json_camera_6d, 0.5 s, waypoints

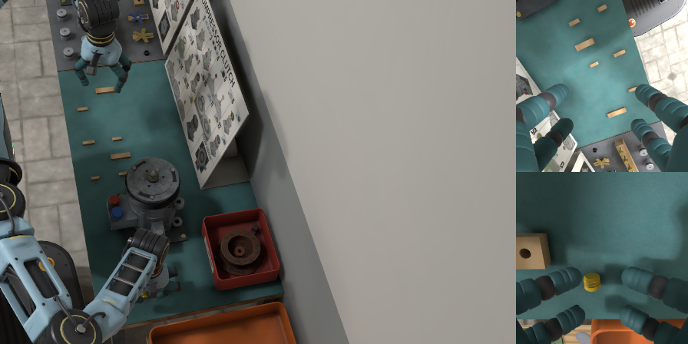R -248 275 1641, -13 55 82, 95 -15 26, 29, tips 19 -22 109, 19 22 109, -19 22 109, -19 -22 109. L -355 -215 1665, -13 55 82, -98 -20 -2, 58, tips 19 37 131, 19 -37 131, -19 -36 132, -19 37 131. Base. Camera 1553, 13 -55 -82
{"right": {"position": [-0.248, 0.275, 1.641], "rotation": [-0.269, -0.819, 0.506, 0.954, -0.155, 0.256], "gripper": 0.029, "thumb": [0.019, -0.022, 0.109], "index": [0.019, 0.022, 0.109], "middle": [-0.019, 0.022, 0.109], "ring": [-0.019, -0.022, 0.109]}, "left": {"position": [-0.355, -0.215, 1.665], "rotation": [-0.153, 0.811, -0.565, -0.979, -0.201, -0.023], "gripper": 0.058, "thumb": [0.019, 0.037, 0.131], "index": [0.019, -0.037, 0.131], "middle": [-0.019, -0.036, 0.132], "ring": [-0.019, 0.037, 0.131]}, "base": [0.000, 0.000, 0.000]}

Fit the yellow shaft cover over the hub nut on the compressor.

{"right": {"position": [-0.266, 0.270, 1.664], "rotation": [-0.300, -0.866, 0.400, 0.939, -0.194, 0.285], "gripper": 0.029, "thumb": [0.019, -0.022, 0.109], "index": [0.019, 0.022, 0.110], "middle": [-0.019, 0.023, 0.109], "ring": [-0.019, -0.023, 0.109]}, "left": {"position": [-0.355, -0.215, 1.665], "rotation": [-0.155, 0.811, -0.564, -0.979, -0.204, -0.023], "gripper": 0.058, "thumb": [0.019, 0.037, 0.131], "index": [0.019, -0.038, 0.131], "middle": [-0.019, -0.037, 0.132], "ring": [-0.019, 0.037, 0.132]}, "base": [0.001, -0.001, 0.001]}
